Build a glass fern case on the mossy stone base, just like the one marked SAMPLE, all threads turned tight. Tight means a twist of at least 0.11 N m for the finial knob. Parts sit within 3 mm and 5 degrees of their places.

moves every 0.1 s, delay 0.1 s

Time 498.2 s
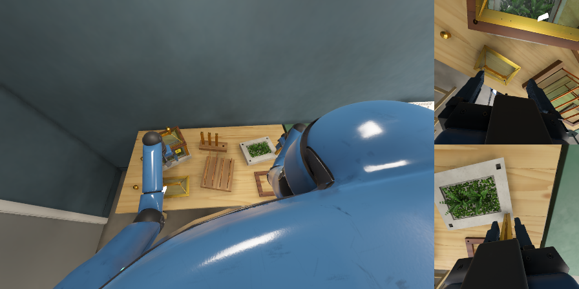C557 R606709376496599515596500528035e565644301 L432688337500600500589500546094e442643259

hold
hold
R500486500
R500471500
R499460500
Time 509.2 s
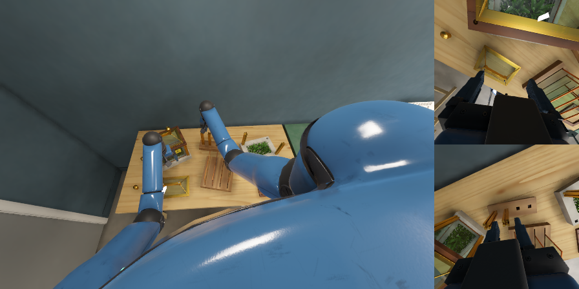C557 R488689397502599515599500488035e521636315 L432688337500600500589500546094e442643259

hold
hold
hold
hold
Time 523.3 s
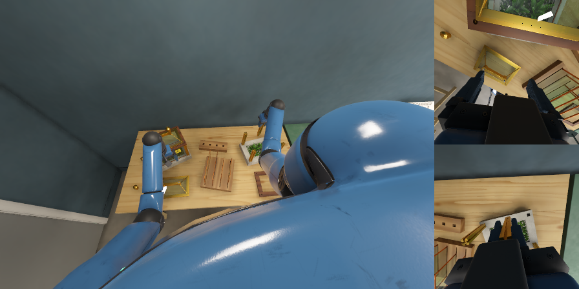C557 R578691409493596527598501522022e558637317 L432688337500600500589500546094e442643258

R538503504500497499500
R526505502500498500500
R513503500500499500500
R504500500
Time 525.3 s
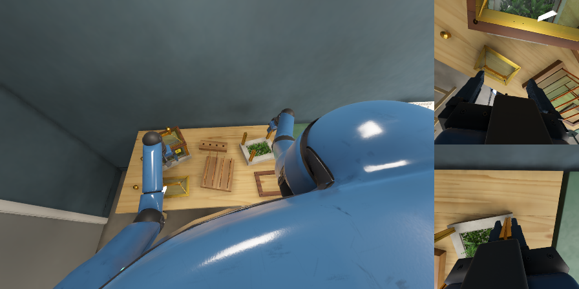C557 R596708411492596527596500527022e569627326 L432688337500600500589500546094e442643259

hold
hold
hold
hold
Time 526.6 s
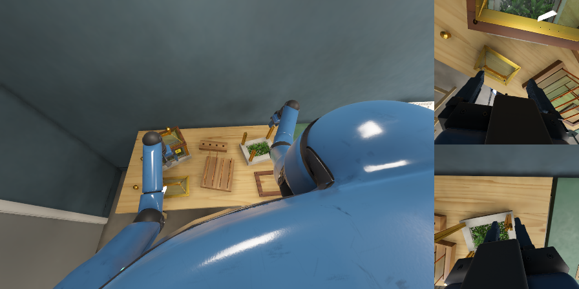C557 R595691410493596527596500526035e567631322 L432688337500600500589500546094e442643259

R472489482497504499500
R463499477496505499500
R458505472496506500500
R455507470496506500497
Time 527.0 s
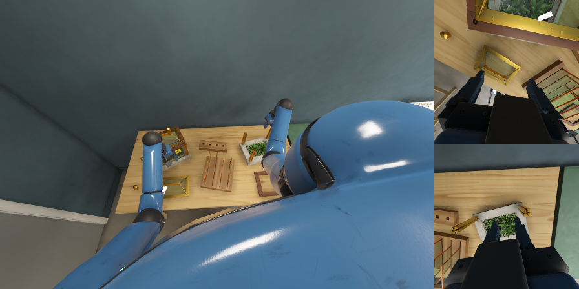C557 R582687401496597523598500520035e560638314 L432688337500600500589500546094e442643258

R455507470495506499500
R455507470495506500495
R456508469496506500500
R457508468496506500497
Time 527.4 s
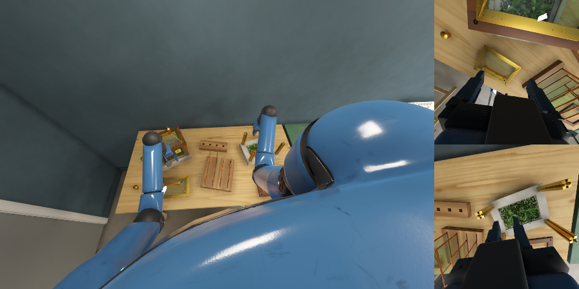C557 R564689390498598518599500511030e550646303 L432688337500600500589500546094e442643259

R460507464496506500500
R464507460496505500500
R466507457495505500500
R468507457495506501500
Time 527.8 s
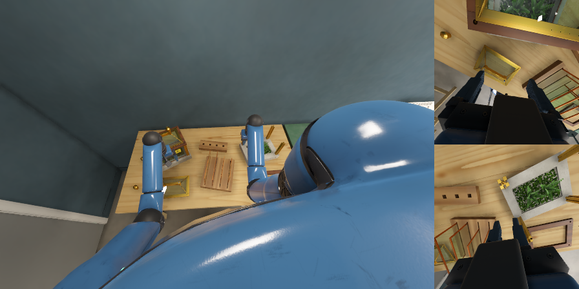C557 R545693372500599511600499502027e544651288 L432688337500600500589500546094e442643258

R469507456496506501500
R469507456496506501500
R469507456495506501500
R470507458495506501500
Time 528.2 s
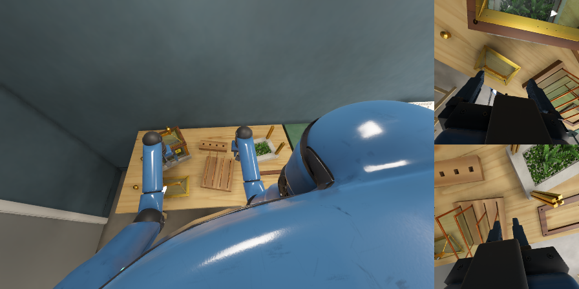C557 R532696355501600506600500493027e542653273 L432688337500600500589500546094e442643259

R475506465496505501500
R482505474497503501500
R490502486
hold
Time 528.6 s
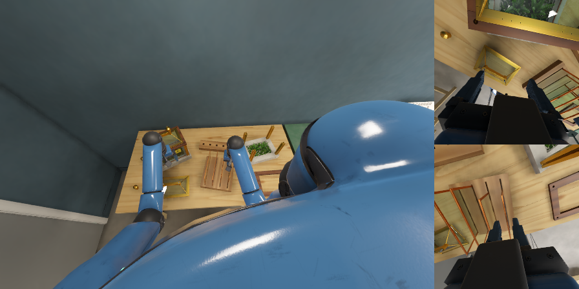C557 R521698338500600500599500486027e544653263 L432688337500600500589500546094e442643259

R500500500500500500500
hold
hold
R499509500500501500500
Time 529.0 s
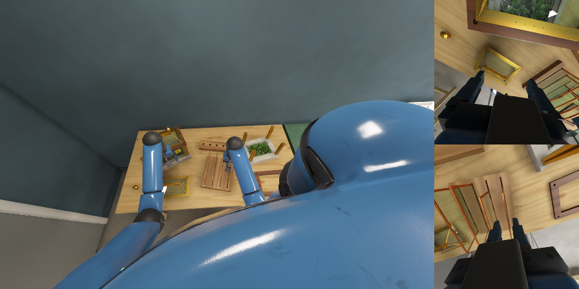C557 R521698338500600500599500486027e544653262 L432688337500600500589500546094e442643258

R499520500
R499528500
R500532500500501501500
R500530500
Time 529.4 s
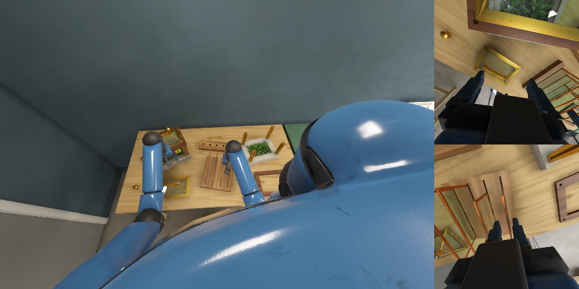C557 R520706338500600500599500485027e545653262 L432688337500600500589500546094e442643259

R500526500500500500500
R500520500
R500514500
R500507500
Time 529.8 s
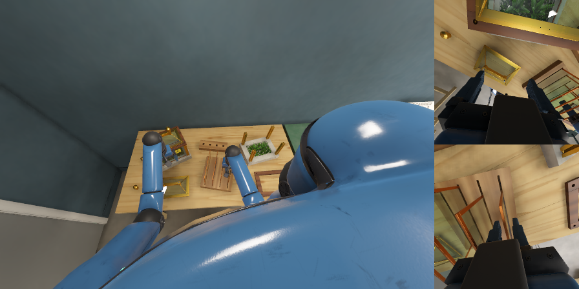C557 R520719338500600500599500484027e545653262 L432688337500600500589500546094e442643258

R500502499
hold
R500500500500500500473
hold
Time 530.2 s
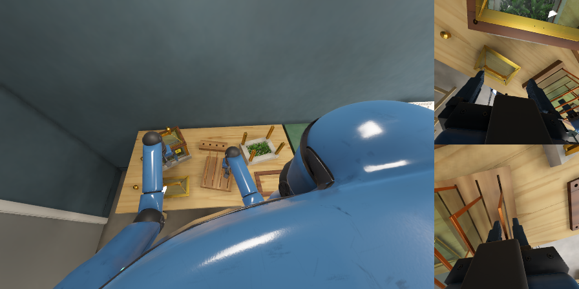C557 R520720338500600500599500484027e545653262 L432688337500600500589500546094e442643259

hold
hold
hold
hold
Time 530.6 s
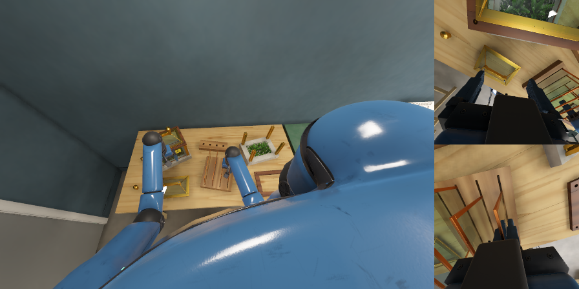C557 R520720338500600500599500484007e545653262 L432688337500600500589500546094e442643259

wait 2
R500486500
R500473500
R500466500
R501464501
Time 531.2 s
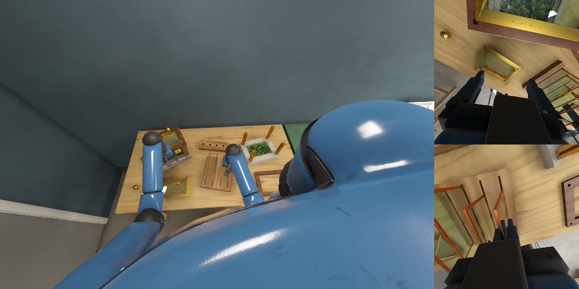C557 R520714338500600500599500484007e545653262 L432688337500600500589500546094e442643258

R508468509502502500500
R516474519503503500500
R523474527504504500500
R527472533506505500500
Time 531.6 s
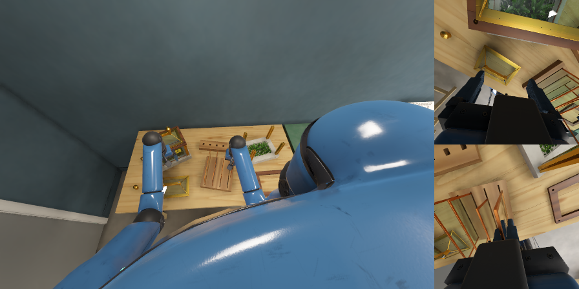C557 R524701342500600503598501482007e544653264 L432688337500600500589500546094e442643259

R530472535506505499500
R531471535506505499500
R531472534506505499500
R532473534506504498500
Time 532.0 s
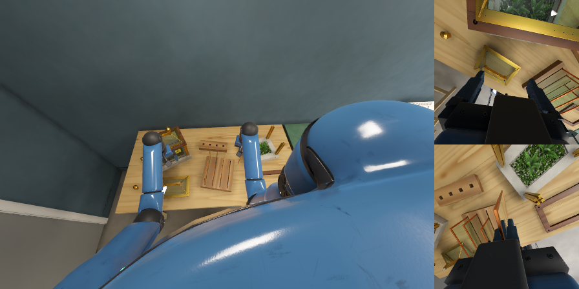C557 R539687359500599512596503474007e542653274 L432688337500600500589500546094e442643258

R532473534505502498500
R534474533505501498500
R536477532504498497500
R538480529502493497500
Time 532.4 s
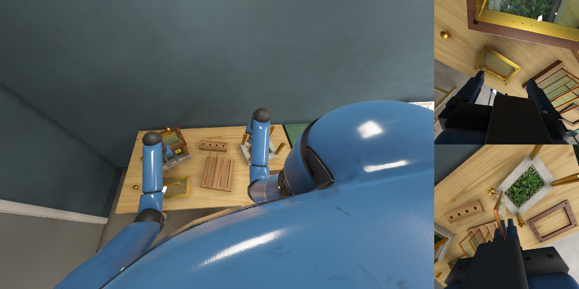C557 R551676373503598519596503471007e545651288 L432688337500600500589500546094e442643259

R537485523501488498500
R534491516501485499500
R531494511502483501500
R531495509501482502500
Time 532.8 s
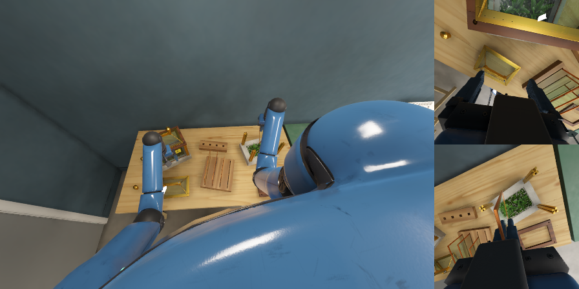C557 R568670383502598521599501487007e550647300 L432688336500600500589500546094e442643258

R535496509498483502500
R540496510495484501500
R545495511491486498500
R547495511489488495500
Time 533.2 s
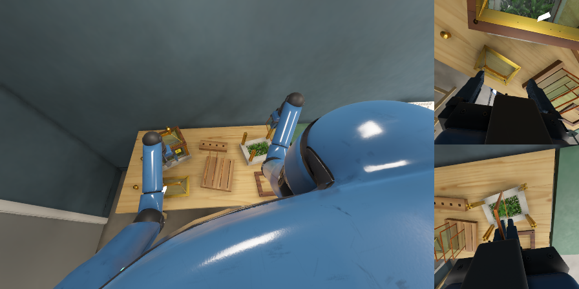C557 R586669388493598516599504517007e560642309 L432688337500600500589500546094e442643259

R539495509490492494500
R528495506493495494500
R514496502496498496500
hold
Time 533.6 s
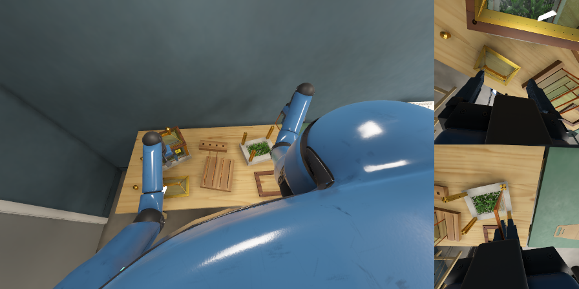C557 R600667391499600503596500527007e568631320 L432688336500600500589500546094e442643258

R499499499
hold
hold
hold
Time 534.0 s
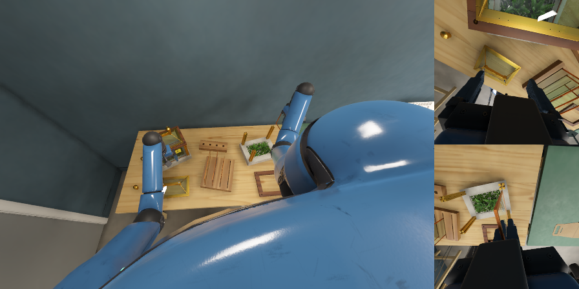C557 R602667392501600501596499527007e569631322 L432688337500600500589500546094e442643259

R500510501500499500500
R499520501499499501500
R499522501
R500518501
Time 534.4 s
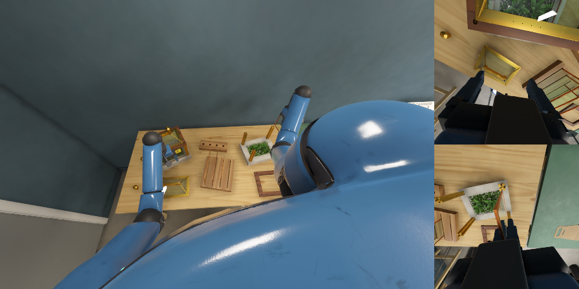C557 R601673392500600500596500528007e568631321 L432688337500600500589500546094e442643258

R500515500
R500513499
R499518499
R499526500
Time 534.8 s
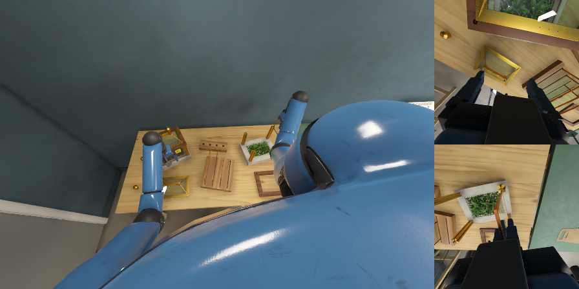C557 R601679392499600500596500528007e568632320 L432688337500600500589500546094e442643258

R500532500
R500534500
R500534499
R500534499
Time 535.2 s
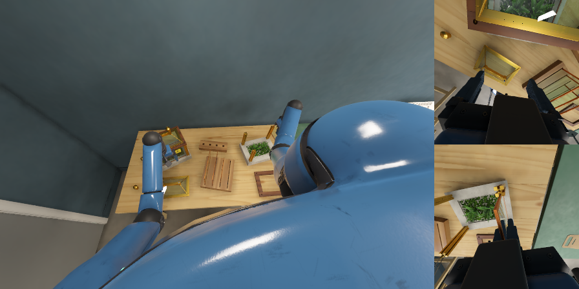C557 R601695392499600500596501528007e568632320 L432688337500600500589500546094e442643258

R500532500
R500529500
R500523500
R500515500
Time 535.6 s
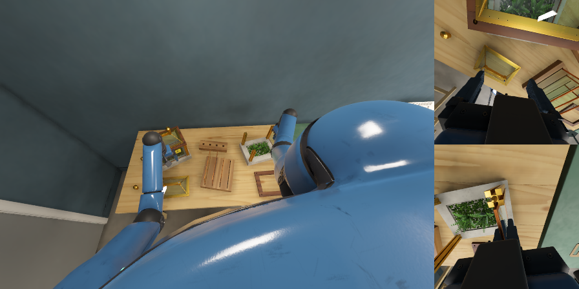C557 R601709392499600500596501528007e568631322 L432688337500600500589500546094e442643258

R500507500
hold
hold
R500501500500500500520
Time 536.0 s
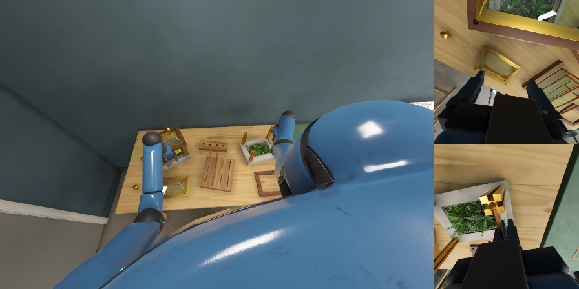C557 R601712393500600500596500528007e569629323 L432688337500600500589500546094e442643259

hold
hold
hold
R500500500
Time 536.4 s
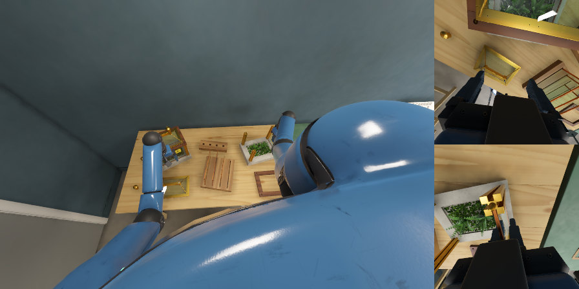C557 R601712393500600500596500528023e569629324 L432688337500600500589500546094e442643259

hold
hold
hold
hold
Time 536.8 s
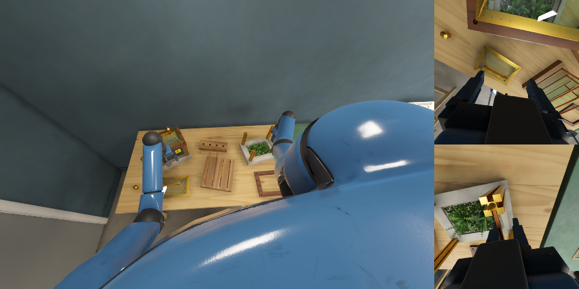C557 R601713392500600500596500528027e569629323 L432688337500600500589500546094e442643259

R500486500
R500471500
R499460500
R496456498
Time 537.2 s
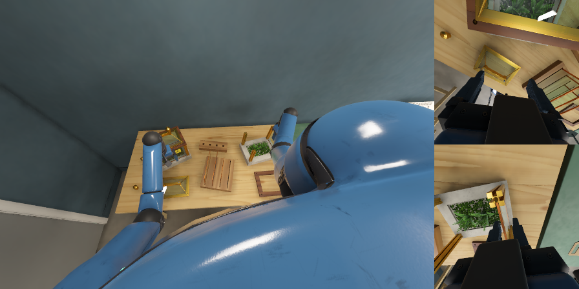C557 R601704392500600500596500528027e568631321 L432688337500600500589500546094e442643258

R489463496501501500500
R479474493502503501500
R466488489502504501500
R457498486502505501500
